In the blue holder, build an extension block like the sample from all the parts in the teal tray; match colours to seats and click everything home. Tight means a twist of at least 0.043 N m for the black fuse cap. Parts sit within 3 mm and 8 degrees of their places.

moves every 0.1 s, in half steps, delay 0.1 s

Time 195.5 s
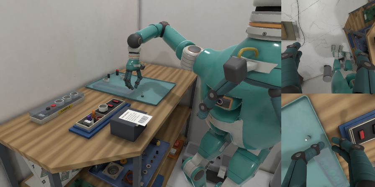C525 R496593475499599490428492431016t500483646i512516647m488516647e541525540 L540544306500600500449500586126t500575645i512426647m488426647e612505303

R548510547502472501500
R531520527
R514526512503496499500
R504518505
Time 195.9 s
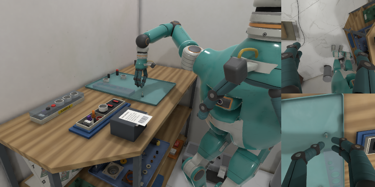C525 R506595485500600491446492416016t500483646i512516647m488516647e557525544 L541544306500600500449500586126t500575645i512426647m488426647e612505303

R502506501500500500500
hold
R500500500
R498504499
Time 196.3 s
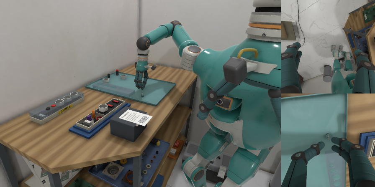C525 R507597486500600491446493416016t500483646i512516647m488516647e557524544 L540544306500600500449500586126t500575645i512426647m488426647e612505303

R499518497
R503532495
R503534495
R501528498e491506500
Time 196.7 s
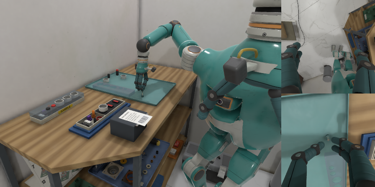C525 R507601485500600491446493416016t500483646i512516647m488516647e555524543 L540544306500600500449500586126t500575645i512426647m488426647e612505303

R500520500
R500512500
R500506500
hold
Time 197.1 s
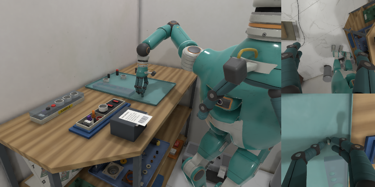C525 R507606485500600491446493416016t500483646i512516647m488516647e554524543 L540544306500600500449500586126t500575645i512426647m488426647e612506303

hold
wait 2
R497500501t500505500i500495500m500495500
hold
Rt500506500i500495500m500494500
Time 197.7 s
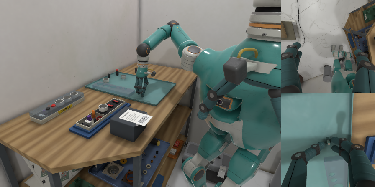C525 R507606485500600491446493416015t500483646i512515647m488515647e553524543 L540544306500600500449500586126t500575645i512426647m488426647e612506303

Rt500506500i500494500m500494500
Rt500505500i500494500m500494500
Rt500505500i500494500m500494500
Rt500502499i500498499m500498499
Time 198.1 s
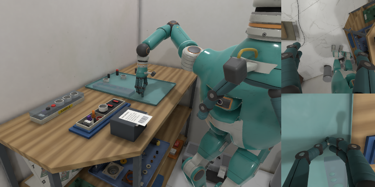C525 R507606485500600491446493416001t500491646i512509647m488508647e553524543 L540544306500600500449500586126t500575645i512426647m488426647e612506303

Rt500505497i500496497m500497498
hold
Rt500506498i500494498m500497499
hold
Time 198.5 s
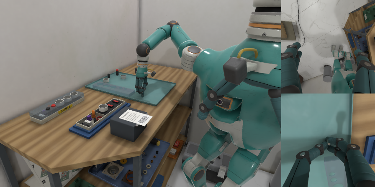C525 R507606485500600491446493416000t500493645i512508646m488504646e553524543 L540544306500600500449500586126t500575645i512426647m488426647e612506303

R500498500t500504499
R500484500
R497470496
R481462484
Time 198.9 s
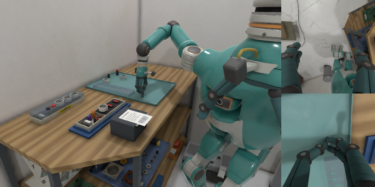C525 R507604485500600491446493416000t500493645i512508647m488504646e554524543 L540544306500600500449500586126t500575645i512426647m488426647e612506303

R463462467498502499500
R446468448497504496500
R435476433497508496500
R434480423497510496500
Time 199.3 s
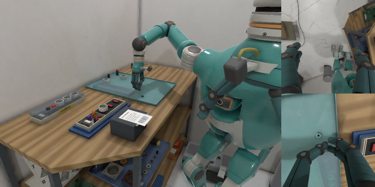C525 R498596476501600490444493417000t500493645i512508647m488504646e539526539 L540544306500600500449500586126t500575645i512426647m488426647e612506303

R438480419497510496500
R441480418496510495500
R441482418496510495500
R441484418497510496500
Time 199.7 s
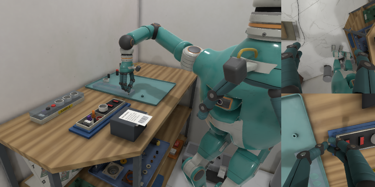C525 R486592461504599488439493421000t500493645i512508647m488504646e523528531 L540544306500600500449501586126t500575645i512426647m488426647e612506303

R440484415496510498500
R440484415495510497500e433512430
R441486418495510497500e441508427
R439492417496508498500e445510423
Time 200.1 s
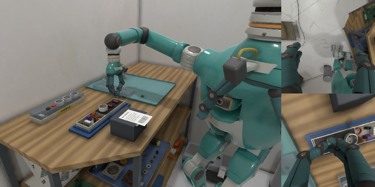C525 R473588443506599485433493426000t500493645i512508647m488504646e506533517 L540544306500600500449501586126t500575645i512426647m488426647e612505303

R441500418497508496500
R443504422496510498500
R451512430496508498500
R458516442496504498500
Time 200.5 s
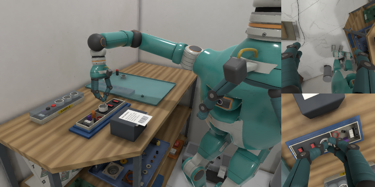C525 R459588424508598482427493432000t500493645i512508647m488504646e493537495 L540544306500600500449501586126t500575645i512426647m488426647e612506303

R467522454497502501500
R479526471499502502500
R489526486
R497516496
